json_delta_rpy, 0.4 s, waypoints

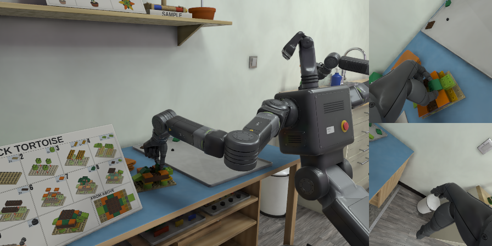R 319 -387 1003, 0 0 -100, 100 0 0, 96, tips 15 -12 123, 21 106 124, 4 106 125, -13 107 122, -28 104 102. L 329 561 817, 0 0 -100, -99 17 0, 14, tips 16 -27 124, 16 -67 125, 7 -45 63, -10 -43 56, -22 -42 51. Base. Camera -657 1149 1254, 79 -57 -23, -58 -81 0

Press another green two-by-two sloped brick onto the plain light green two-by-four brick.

{"right": {"position": {"x": 0.1, "y": -0.3, "z": -0.2}, "rotation": {"roll": 0.0, "pitch": 0.1, "yaw": 0.0}}, "left": {"position": {"x": -0.6, "y": -0.7, "z": -7.9}, "rotation": {"roll": 0.0, "pitch": -0.1, "yaw": 0.0}, "grip": 0.00, "thumb": {"thumb_x": 4.0, "thumb_y": -33.1, "thumb_z": -13.1}, "index": {"index_x": 4.8, "index_y": 32.7, "index_z": -14.1}, "middle": {"middle_x": 0.0, "middle_y": -0.1, "middle_z": 0.0}, "ring": {"ring_x": -0.1, "ring_y": -0.3, "ring_z": -0.3}, "little": {"little_x": 0.7, "little_y": 0.8, "little_z": 0.8}}}
